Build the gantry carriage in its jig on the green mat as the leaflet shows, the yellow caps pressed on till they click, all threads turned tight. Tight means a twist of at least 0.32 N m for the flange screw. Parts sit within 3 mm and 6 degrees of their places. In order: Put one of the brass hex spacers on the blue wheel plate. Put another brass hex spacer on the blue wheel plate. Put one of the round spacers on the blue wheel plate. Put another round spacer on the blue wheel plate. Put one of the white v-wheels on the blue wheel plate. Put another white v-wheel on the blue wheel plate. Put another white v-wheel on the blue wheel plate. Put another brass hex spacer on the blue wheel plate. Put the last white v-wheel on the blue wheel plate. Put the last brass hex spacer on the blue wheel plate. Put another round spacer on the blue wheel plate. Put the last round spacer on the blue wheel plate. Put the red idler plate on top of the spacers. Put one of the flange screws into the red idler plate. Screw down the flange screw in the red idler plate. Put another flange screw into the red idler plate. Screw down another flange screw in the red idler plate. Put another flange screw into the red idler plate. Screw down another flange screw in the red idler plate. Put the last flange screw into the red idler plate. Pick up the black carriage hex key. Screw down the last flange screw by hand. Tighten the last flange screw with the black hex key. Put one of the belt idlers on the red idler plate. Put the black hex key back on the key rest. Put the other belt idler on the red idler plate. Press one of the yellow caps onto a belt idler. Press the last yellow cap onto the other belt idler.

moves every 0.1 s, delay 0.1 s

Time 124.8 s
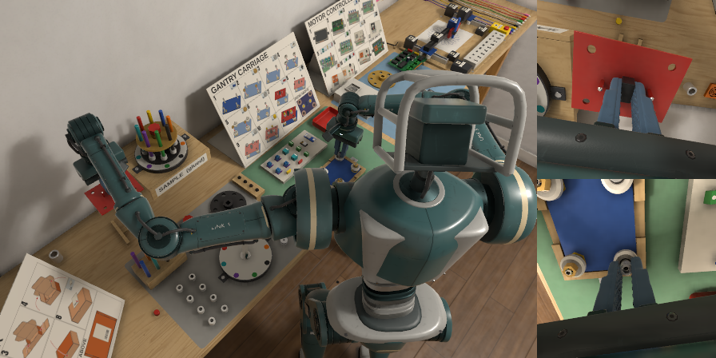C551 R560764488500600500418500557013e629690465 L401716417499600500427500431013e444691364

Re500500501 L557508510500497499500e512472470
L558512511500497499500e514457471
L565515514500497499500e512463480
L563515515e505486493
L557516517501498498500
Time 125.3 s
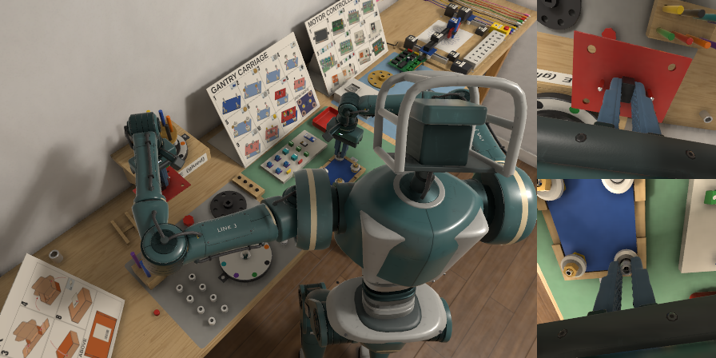C551 R560764488500600500418500557013e629690465 L435722423499600499431499428013e450679351

L555518519
L554519522
L552520525501499499500
L550521527
L549521528
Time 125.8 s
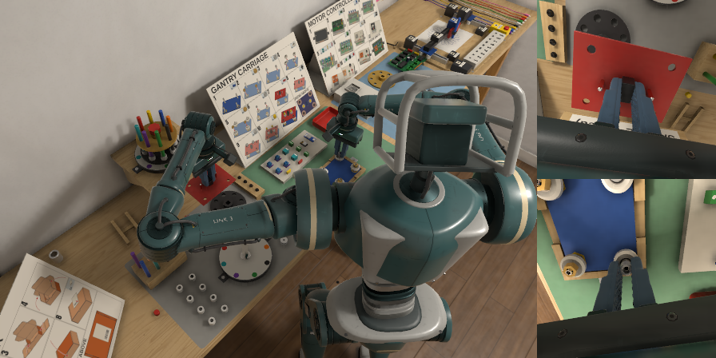C551 R560764488500600500418500557013e629690465 L461731434500600500433500426013e446681359

L548521529
L547521529
L545520528
L542519525
L533514519
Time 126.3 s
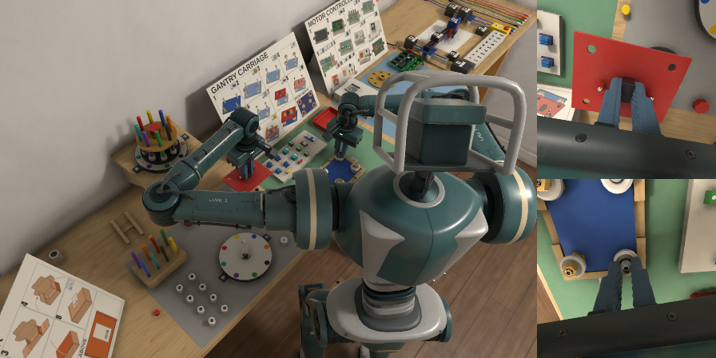C551 R560764488500600500418500557013e629690465 L487743450500600499433500426013e442692388

L522509513
L511505507
hold
hold
hold
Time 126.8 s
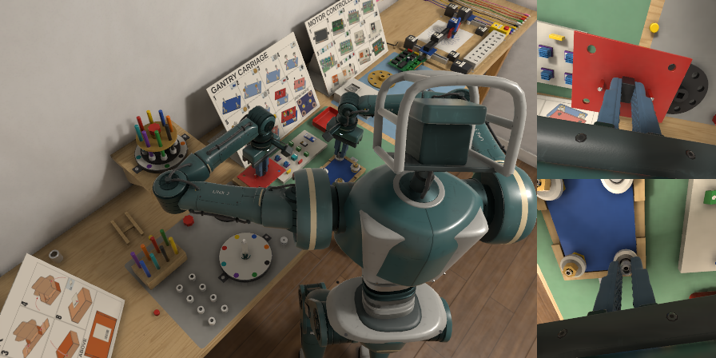C551 R560764488500600500418500557013e629690465 L495747455500600500433500426013e444699401

hold
R500504500
R500507500500500500510
R500505500500500500506
hold
hold
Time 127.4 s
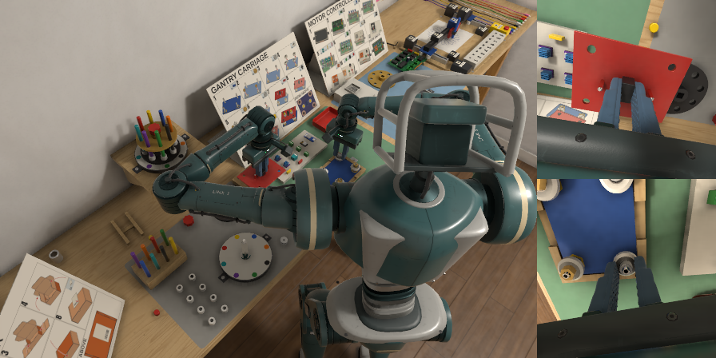C551 R560766488500600500418500557019e629691465 L495747455500600500433500426013e444699401

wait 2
R500498500500500500512 L501499501
R500484499500498500500 L510500504
R504469500500492500500 L521500508e507505523
R522466501500478500500 L533501513
R541472501500464500500 L543501518
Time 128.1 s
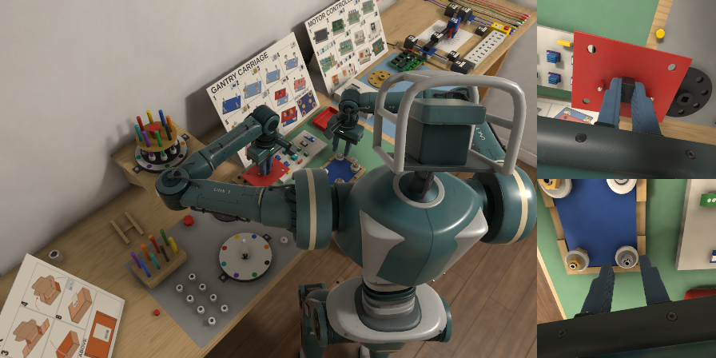C551 R561759488500600500415500552031e631687465 L499747457500600499433500426013e445700406

R554484501500459501500 L551501520
R560494501500458500500 L553501521501500500500
R561497501500458500500 L553501521
R560497501500459500500 L553502521
R560497501500459500500 L553501521e543500540
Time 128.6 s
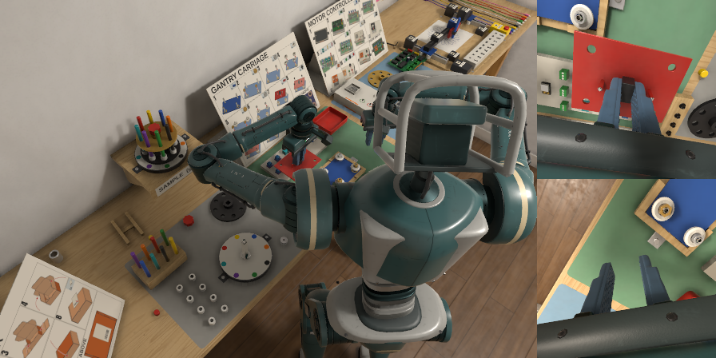C551 R593750489499600501404500472031e665683458 L529748469500600500433499426013e467709438

R561498501500458499500 L552501521e540490535
R561498501500458499500 L552501521e543491531
R560497501500458500500 L549503519
R561497501500458500500 L536511514
R561498501500458499500e531499468 L521518508
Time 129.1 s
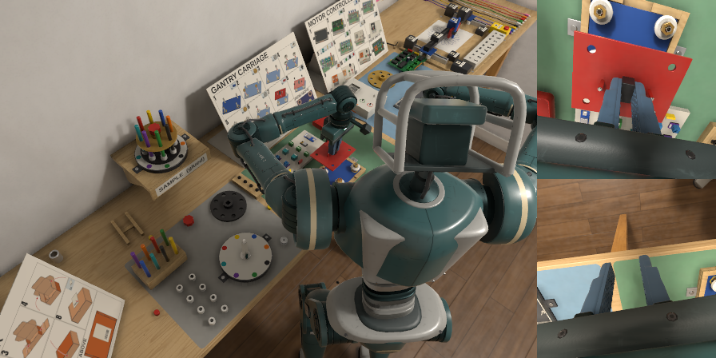C551 R627749490499600500452500412031e689685442 L557750481499600500433499426013e490708453

R560498501500458499500 L509514504
R560497501500458500500 L503506502
R561497501500458500500
R561498501500458499500
R560497501500458499500
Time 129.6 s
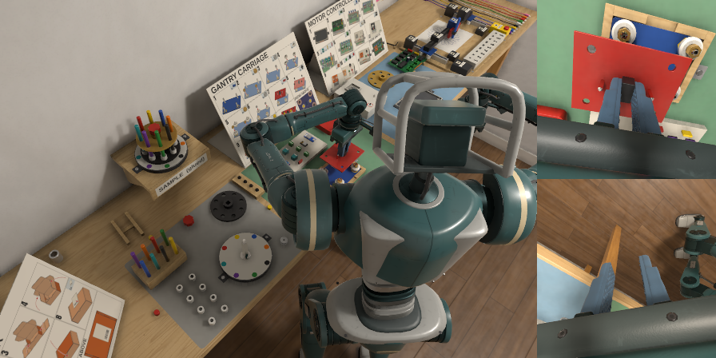C551 R658747491499600500522500402031e700686428 L561755482500600500433500426013e492710454

R560497501500458500500e510501481
R559498501500458500500e508500483
R557498501501460500500e505499489
R546498501501468499500e503500494
R532498501501477499500
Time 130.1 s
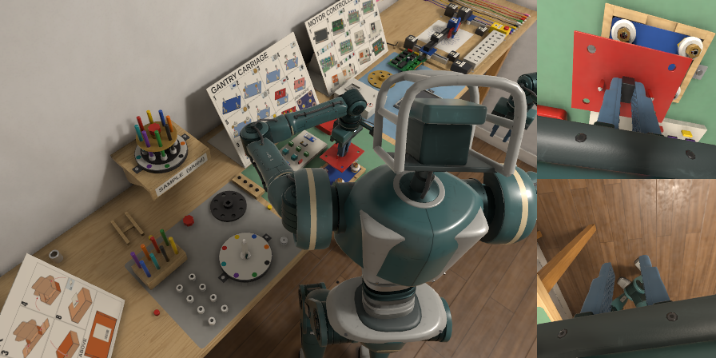C551 R694746491499600500587501451031e705687417 L561755482500600500433500426013e492710454

R523499501500483499500
R517499501500488500500
R508500500500494500500
hold
R500500500
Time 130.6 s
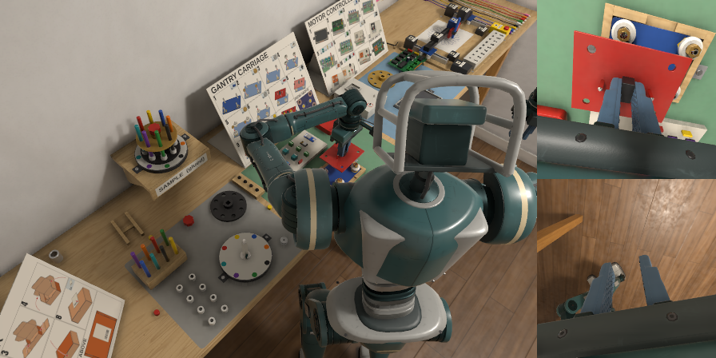C551 R703745492499600500596501473031e706687416 L561755482500600500433500426013e492709454

hold
L500500498
L498502489
L496505481500501500500
L496508481
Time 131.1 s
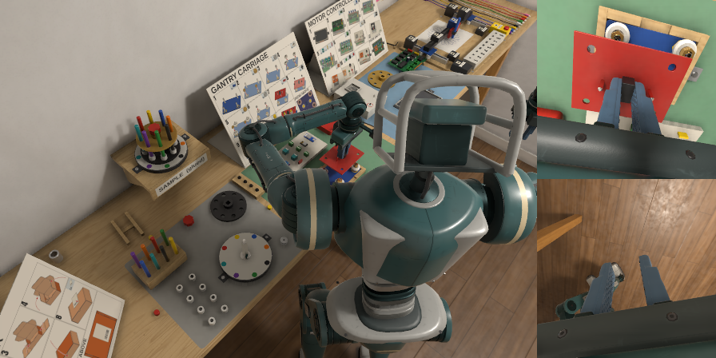C551 R703746492500600500596500473031e706687416 L560756478500600500432500427013e490711453

L497510485
L498508492
L499506497
L500505500
L500504500500501500500
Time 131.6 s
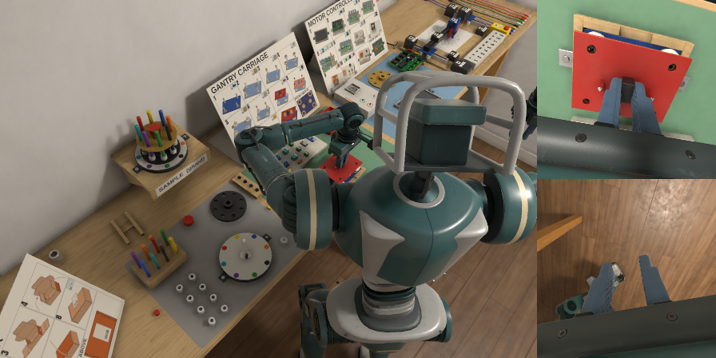C551 R703745492500600500596500473031e706687416 L559760474500600500432500427013e488713451

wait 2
L500500500
L500497500
L500496500
L500497501
L500501501
